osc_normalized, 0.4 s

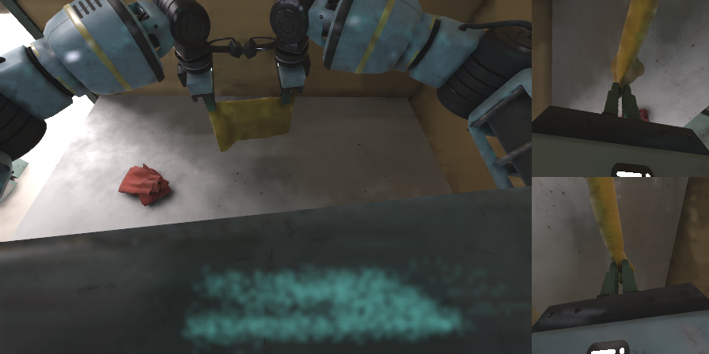R 577 -108 1013, 17 -2 -98, 98 3 17, 8. L 575 87 1010, 15 0 -99, -99 -3 -15, 8. Base. Camera 131 -7 1379, 49 -6 -87, -11 -99 0

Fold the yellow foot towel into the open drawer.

[0.011, -0.006, 0.039, -0.003, -0.071, -0.472, 0.91, 0.357, -0.036, 0.034, -0.012, -0.052, -0.477, 0.92, 0.000, 0.000, 0.000]
